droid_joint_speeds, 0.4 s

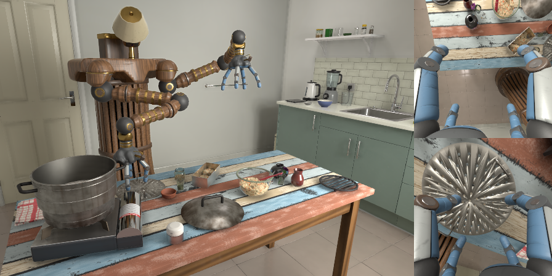R joints -48 84 106 133 105 83 -141, 476 -339 52, 0 0 -100, -58 -81 0, 135, tips 0 -78 179, 77 0 179, 0 77 179, -77 0 179. L joints 65 109 -65 101 -69 100 -23, 639 348 483, 15 -6 -99, 39 -91 12, 195, tips 0 110 179, 110 0 179, 0 -110 179, -110 0 179. Torso joints 237. Camera 1621 -1005 641, -65 71 -28, 73 68 1

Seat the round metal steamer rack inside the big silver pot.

[-0.10, 0.10, -0.13, -0.03, -0.16, 0.02, 0.18, 0.31, 0.000, 0.000, 0.000, 0.000, 0.000, 0.000, 0.000, 0.000, 0.000, 0.000, 0.000, 0.000, 0.00, 0.00, 0.00, 0.00, 0.00, 0.00, 0.00, 0.00, 0.000, 0.000, 0.000, 0.000, 0.000, 0.000, 0.000, 0.000, 0.000, 0.000, 0.000, 0.000, 0.000]
